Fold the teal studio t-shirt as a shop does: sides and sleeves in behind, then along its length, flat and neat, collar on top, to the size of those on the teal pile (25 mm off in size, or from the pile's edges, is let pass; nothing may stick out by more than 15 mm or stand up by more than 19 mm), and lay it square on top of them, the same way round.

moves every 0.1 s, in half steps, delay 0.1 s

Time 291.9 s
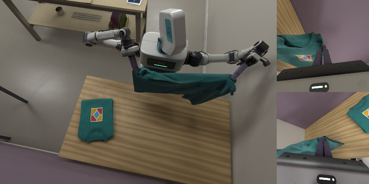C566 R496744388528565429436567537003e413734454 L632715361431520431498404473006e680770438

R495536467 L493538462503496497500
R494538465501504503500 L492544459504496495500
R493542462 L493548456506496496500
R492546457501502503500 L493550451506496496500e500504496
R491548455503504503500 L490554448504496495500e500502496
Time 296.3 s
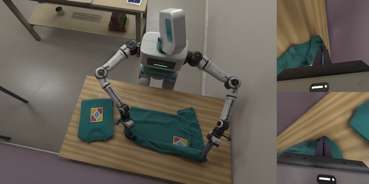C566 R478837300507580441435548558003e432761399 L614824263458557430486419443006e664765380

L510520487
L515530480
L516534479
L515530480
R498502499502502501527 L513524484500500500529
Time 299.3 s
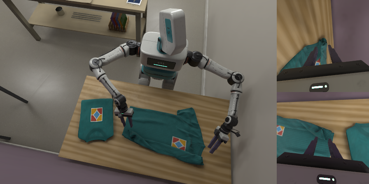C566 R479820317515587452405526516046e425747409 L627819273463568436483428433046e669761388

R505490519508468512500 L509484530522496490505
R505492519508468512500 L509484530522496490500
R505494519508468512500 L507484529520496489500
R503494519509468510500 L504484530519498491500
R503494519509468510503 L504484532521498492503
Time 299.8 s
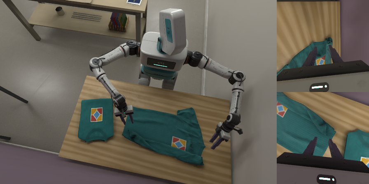C566 R480817323518592466402513484050e425746408 L630814282474583451479446419051e669757387

R503496519508468512500 L502484529522496490500
R504496517508468512505e511490490 L501486529520496489500
R502496516508470512500e515486487 L499488528520496489500
R500496515508470512500 L499490528519496491500
R501496513507470509500 L497490527519496491500
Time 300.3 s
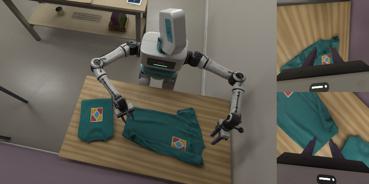C566 R481816328516596478410505456055e428744406 L630810290483593468478465409054e666753383

R502496512507470509500 L496490524519498491503
R502496512509470510500 L494494524517498492500
R502498512508470512503 L493496521517496492504
R500500509506472511500 L494496519517496492500
R499498508507474509500 L492494518516498494504
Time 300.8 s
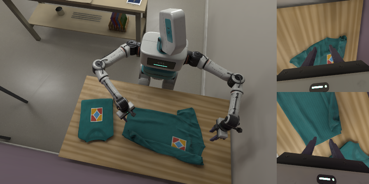C566 R481815332511599489427501432055e432743402 L629808296492598484479482404058e662750378

R499498508507474509500 L493496517514498493500
R499500506505474509500 L494498515512498492500
R500500504505476509500e516492487 L492500514511498494500
R498500504507476509500 L493500512511498496500
R498498504505476509500 L492500509508498497500
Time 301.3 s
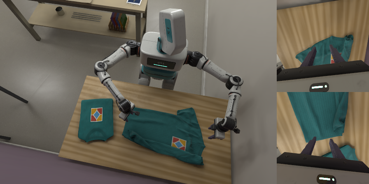C566 R481815333504600497446500416058e436742398 L627807301498600496481495402059e657748373

R498500504506480507503 L494500508508498497500
R499500502503488503500
hold
L500500500
hold
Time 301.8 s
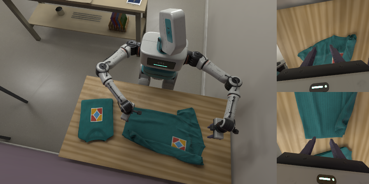C566 R480815334500600500456500410061e438742396 L626807302500600500482500402059e654747371

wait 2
R500506500499498502500 L498510499500502500500
R499516502 L497520497
R499528502500494500500 L496534494500504500500e497504497
R497536503500492500500 L494544493500504500500
R497546503500492500500 L492556492500504500500
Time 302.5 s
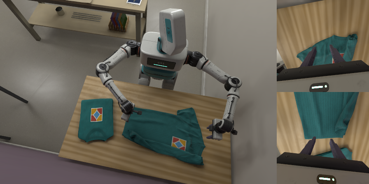C566 R480818334500600500459500409061e438743396 L625811301500600500480500402059e654748371

R498552504500490500500 L491566490500506500500
R498558506500488500500e496522498 L490570487500508500500
R496560505500488500500e499520497 L490572487500506500500
R496558505500488500500 L491572490498506499500
R498554504500490500500 L491568490498506499500
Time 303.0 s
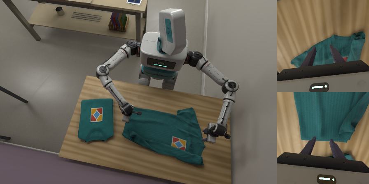C566 R480831335500600500467500406061e437750395 L623827299500600501475501403059e651755367

R498548504500492500500 L493558491500506500500
R498540504500492500500 L494548493e487514490
R498528504500494500500 L495536496497502501500e492510492
R499518502500496500500 L497524497497502501500e494508493
R500510500500498500497 L498512499500502500500
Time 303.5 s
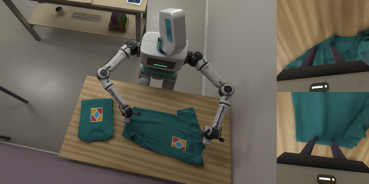C566 R479845336500600500476500403061e437756395 L621845296500600500470500405059e648760365

hold
hold
R498506499500500500492 L500506500500500500495
hold
R499506502
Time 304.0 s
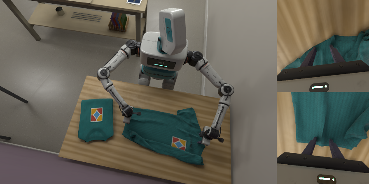C566 R479845336500600500477500403053e437756394 L621845296500600500470500405059e647760364

hold
hold
R499506502500500500494 L500506500502500501493
hold
hold
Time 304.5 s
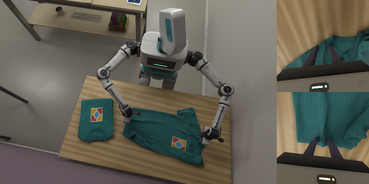C566 R479845336500600499477499403047e437756395 L621845296500600500469500405047e647761364

R498506499502500501494 L499506502500500500494
hold
hold
hold
R500506500500500500494 L500506500501500498494
hold
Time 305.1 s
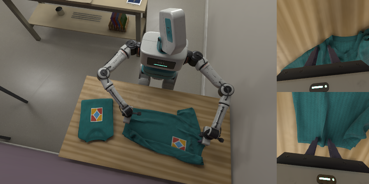C566 R479845336500600500477500403041e437756394 L621845296500600500469499405041e647761364

R499506502
hold
R499506502501502498493 L501506503502500501494
hold
hold
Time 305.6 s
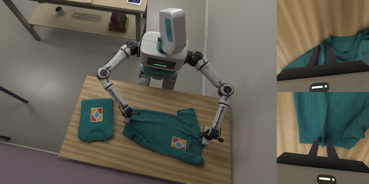C566 R479845336500600500477500403029e437756395 L621845296500600500469500405029e647761364

hold
R500506500502500501494 L502506501500500500494
hold
R499506502500500500500
hold
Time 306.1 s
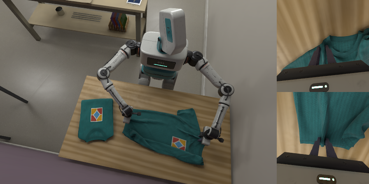C566 R479845336500600500477500403023e437756395 L621845296500600499469499405024e647761364

R499506502500500500494 L501506503501498498494
hold
hold
hold
R500506500502500501494 L500506500502500501493
hold
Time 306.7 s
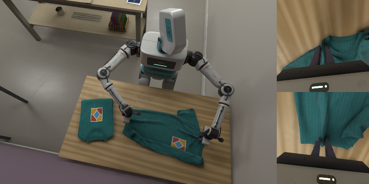C566 R479845336500600499477499403018e437756395 L621845296500600499470499405018e647760364

hold
hold
R499506502500500500494 L501506503501500498494
R499506502500500500494 L501506503501500498494
hold
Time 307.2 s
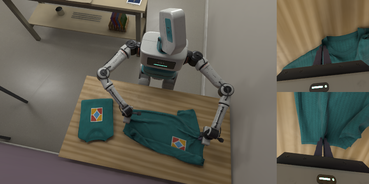C566 R479845336500600499477499403006e437756395 L621845296500600500470500405005e647761364

hold
hold
R499506502502500501490
hold
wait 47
R498494499 L504494502
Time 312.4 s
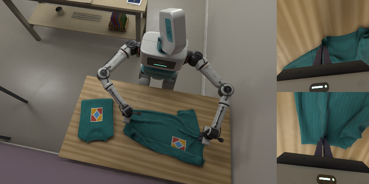C566 R479845336500600500477499403005e437756395 L621845296500600500470500405005e647761364

R499482497500500500500 L506482502500498500500
R501470494 L506470502
R501464494498500499500 L506464502497498501500
R500460491497498501500 L506460501497498501500
R500458491497498501500e501474503 L506458501497496501500
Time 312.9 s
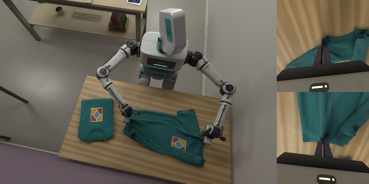C566 R479840335500600499477499403005e437754395 L622840296500600499471499404004e649758366

R500454491 L507454499
R500452491498498499500 L509452500500496500500
R498450488497498501500 L507448499498496499500
R497446486 L505446498497496501500
R497442486495498502500 L506442496495496502500e509474510
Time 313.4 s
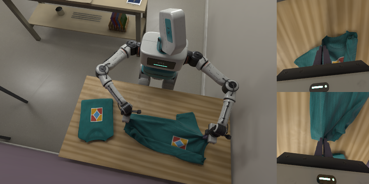C566 R478825332499600496479496402005e437747396 L624825296500600496474496403004e652754368

R498440484492498503500 L507440494493496501500
R497436481488500502500e500468509 L505436493488498502500
R496432479486500503500e499464513 L503434488486498503500
R496430479483498504500e498466514 L502430486485498504500
R496428479483498504500 L500426485483498504500
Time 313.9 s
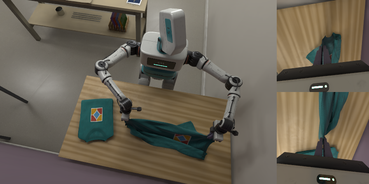C566 R478809327497599488479487403005e437739398 L625809294498599487477487404004e656748372

R495428476483500504500 L501424483483498504500
R496424474483500504500 L501424483483498504500
R496424474481500505500 L500424480483498504500
R494422473481500505500e505468513 L499422478481498505500e505476509
R493422471481498505500e505468513 L498420475481498505500
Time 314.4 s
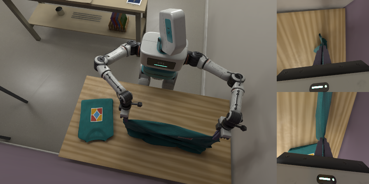C566 R477787320494595469481469407005e437732401 L625786289494595470480469407004e658744375

R496424470481498503500e509472508 L498422475481498505500
R496426468481500503500 L498424475481498503500
R495424467481500505500 L499426473481498503500
R493426466481500505500 L497426472481498505500
R493430466479500504500 L498430471479498504500
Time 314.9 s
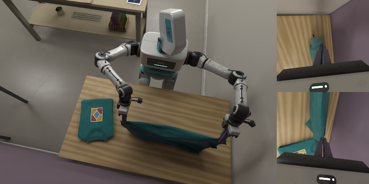C566 R475765312491588453483453414004e440724403 L625765282491588453483452414004e657738377

R493430462476500505500e508480508 L497432466476500505500
R492432459473500506500e508480508 L498432464473500506500
R492434457473500506500e507486505 L497434462473500506500
R491438455473500506500e506490502 L493436460474500504500
R490438452472500505500e506492501 L491440455474500504500
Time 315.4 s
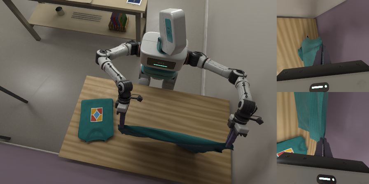C566 R473748302487577437486436425004e443719405 L624748273487576436486435425004e656735377

R491440455474500504500e509494500 L492442453474500504500
R491444455476500505500e511494496 L491446455476500505500
R491448455476500505500 L491448455476498505500
R491450455476500505500 L489450454477498503500
R491452455477500503500 L489452454479500504500
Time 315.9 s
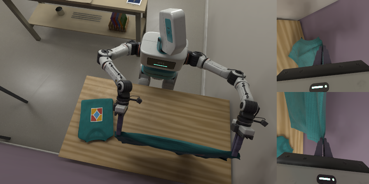C566 R471731288484557420489418444004e446718403 L621731259485557419490418444004e652733374

R490456457479500504500 L492456457479500504500
R491458461481500505500 L493460460481500503500e482492490
R494460465481500505500 L491462461481500503500e480490487
R491466466483500504500 L492464464483500504500e479494489
R493470466486500503500 L493470466486500503500
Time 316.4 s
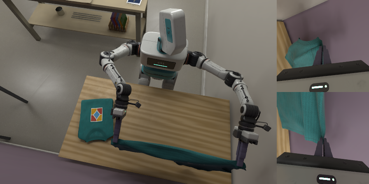C566 R468719277483541411492409459004e449718400 L619719248483542411492409459004e646731371

R494470469486500503500 L495472467486500503500
R496474474486500503500 L495476472486500503500
R496478479488500502500 L494480478488498502500
R497488488 L497486488
R497496497497500501500 L500494496497500501500
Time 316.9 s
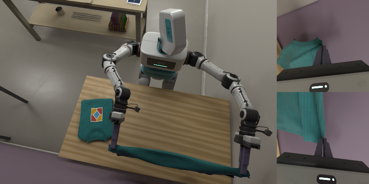C566 R467713269482531407494405469004e453720397 L617713240482531407494405469004e641730367

R500498500
hold
hold
hold
hold
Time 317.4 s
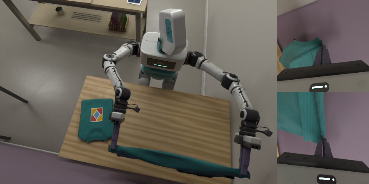C566 R467712269482531407494405470004e454720397 L617712240482531406494405470004e640730367

L500500500
hold
hold
hold
hold
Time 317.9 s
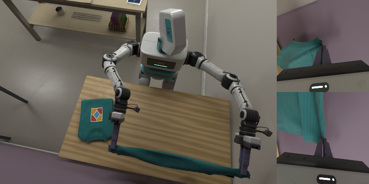C566 R467712269482531407494405470004e454720397 L617712240482531406494405470004e640730367

hold
hold
hold
hold
hold
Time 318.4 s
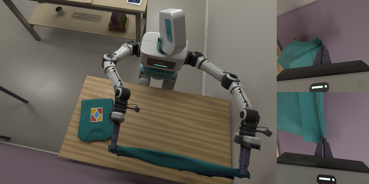C566 R467712269482531407494405470004e454720397 L617712240482531406494405470004e640730367

hold
hold
hold
hold
hold
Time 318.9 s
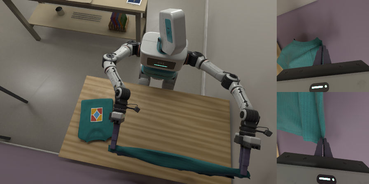C566 R467712269482531407494405470004e454720397 L617712240482531406494405470004e640730367

hold
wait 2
R499514502503500499500 L503514503503500499500
R500528504505500498500e492498503 L505528504507500499500
R501536507507500499500 L508536506507500499500
R502538512507500499500 L507538509507500499500
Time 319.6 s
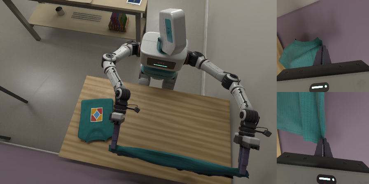C566 R467716269482533407494406467004e453720397 L618716241482534408494406467004e641731367

R503544514510500498500 L510542513510500498500
R502544516512500498500 L510544513510500498500
R503544519512500498500 L511546516512500498500
R505544524512500497500 L512544523512500498500
R505546528512500497500 L511544529514500497500
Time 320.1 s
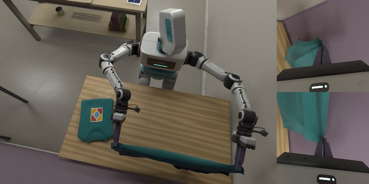C566 R468727273483542411492409459004e448722399 L620728244483542411492409459004e646735369

R505548535514500497500 L511546535514500497500
R508550543516500498500e482496516 L510548542514500497500e530506522
R509548550517502496500 L512550547517500496500
R510546557517502496500 L511548555517500496500
R509552559519500497500 L509550560519500497500
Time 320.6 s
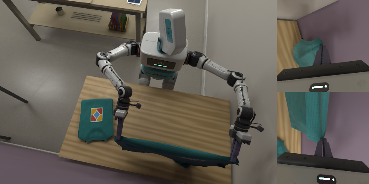C566 R470742285484555418489416446004e443722402 L623742256484555418490416446004e654738374

R512552564519500497500 L509552565519500497500
R514552567519500495500 L509552569519500497500
R514554569521500496500e480498520 L510554572519500495500
R514556569521500496500e482498521 L511556570521500496500
R512558568521500496500e482504516 L512558568521500496500
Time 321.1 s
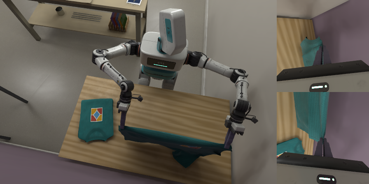C566 R474757304486569429487427433004e436723408 L626757274487569429487427433004e664743383

R513562566521500496500e484508513 L512560568521502496500
R513562566521500496500 L513562566521502496500
R513562566521500496500 L513564566521500496500
R513564565519500495500 L512564564519500495500
R513564565519500495500 L513564565519500495500
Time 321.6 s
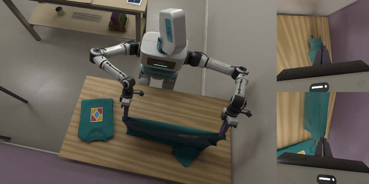C566 R477774322489581443485442420004e431725412 L629774293489581443485442420004e670748391

R513564566521500496500e490508509 L513564566521500496500
R513564566521500496500 L513564566520500498500
R513564566521500496500 L513564566520500498500
R513564566521500496500 L513562566521500496500
R512562564519500495500 L512562564519500495500
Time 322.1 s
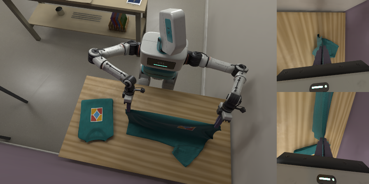C566 R480790339492590457483456412004e427729414 L632790310492590457483456412004e675754399

R512562564519500495500 L513562565519500495500
R512560562519500497500e493512501 L512560562519500497500
R510558561519500497500 L513558560519500497500
R511556559516500498500 L511556559516500498500
R510556557514500497500 L510556557514500497500
